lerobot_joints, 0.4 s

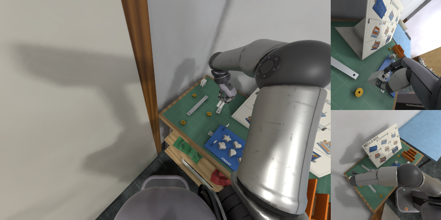R joints 136 11 2 79 -37 -86 144, 490 -292 922, -1 -1 -100, -70 -71 1, 11, tips 13 21 104, 15 53 106, 5 38 53, -8 36 47. Torso joints 687. Base. Head 0 54. Camera 133 1 1349, 58 0 -82, 0 -100 0
{"j1.pos": 135.9, "j2.pos": 10.6, "j3.pos": 2.2, "j4.pos": 79.1, "j5.pos": -36.6, "j6.pos": -85.7, "j7.pos": 143.6, "grip.pos": 14, "thumb_x.pos": 12.5, "thumb_y.pos": 21.4, "thumb_z.pos": 104.3, "index_x.pos": 14.6, "index_y.pos": 52.7, "index_z.pos": 105.7, "middle_x.pos": 5.4, "middle_y.pos": 37.9, "middle_z.pos": 53.0, "ring_x.pos": -8.3, "ring_y.pos": 36.0, "ring_z.pos": 47.2, "t1.pos": 686.7, "forward.pos": 0.0, "left.pos": 0.0, "turn_left.pos": 0.0, "pan.pos": 0.0, "tilt.pos": 54.4}

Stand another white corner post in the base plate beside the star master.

{"j1.pos": 135.3, "j2.pos": 10.5, "j3.pos": 2.3, "j4.pos": 78.3, "j5.pos": -36.6, "j6.pos": -85.9, "j7.pos": 143.4, "grip.pos": 0, "thumb_x.pos": 14.6, "thumb_y.pos": 38.6, "thumb_z.pos": 99.3, "index_x.pos": 15.5, "index_y.pos": 36.0, "index_z.pos": 99.8, "middle_x.pos": 5.4, "middle_y.pos": 37.9, "middle_z.pos": 52.9, "ring_x.pos": -8.3, "ring_y.pos": 36.1, "ring_z.pos": 47.1, "t1.pos": 686.7, "forward.pos": -81.1, "left.pos": -20.1, "turn_left.pos": 0.0, "pan.pos": 0.0, "tilt.pos": 54.4}
